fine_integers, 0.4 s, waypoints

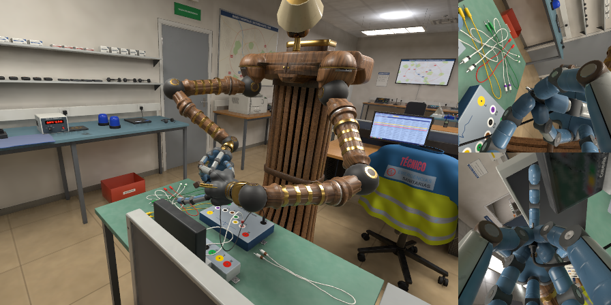R 648 37 283, 87 43 -24, -49 80 -33, 5, tips 0 -12 176, 11 -3 179, 2 12 177, -15 -1 179. L 670 39 276, -20 -96 -22, 40 -28 87, 6, tips 0 13 161, 116 0 177, 0 -13 161, -115 0 177. Base. Camera 1219 665 661, -70 -65 -30, -69 72 5
64825,3746,28277,-7149,16635,790,486,0,-1222,17577,1071,-283,17874,171,1224,17692,-1533,-61,17859,67008,3878,27604,17998,2337,-4725,623,0,1293,16087,11588,-1,17690,35,-1290,16141,-11541,-8,17671,0,0,0

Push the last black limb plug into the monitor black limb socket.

64834,3949,28390,-7161,16573,849,0,0,553,16346,-2082,519,15625,-464,-1979,15241,1956,-29,15297,66941,3680,27514,17984,2329,-4745,2930,0,2411,16270,13373,-1,16705,15,-2600,16391,-13542,-8,16584,-1,0,3
